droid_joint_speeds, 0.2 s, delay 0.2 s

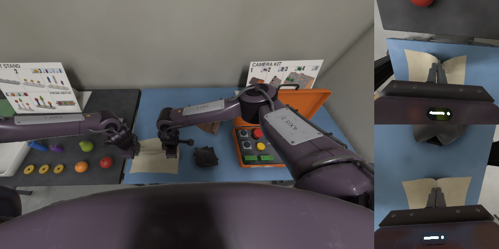R joints 73 1 -110 83 -67 -15 83, 372 57 42, 0 0 -100, -100 2 0, 2. L joints 83 53 -124 107 -53 -15 49, 378 253 42, 0 0 -100, 100 -3 0, 2. Torso joints 879. Base. Head -3 58. Camera 126 -1 725, 52 -3 -85, -5 -100 0

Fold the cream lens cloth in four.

[0.25, 0.04, 0.11, 0.16, -0.15, 0.19, 0.00, 1.00, 0.28, 0.10, 0.05, 0.24, -0.27, 0.11, 0.27, 1.00, -0.001, 0.000, 0.000, 0.00, 0.00, 0.00]
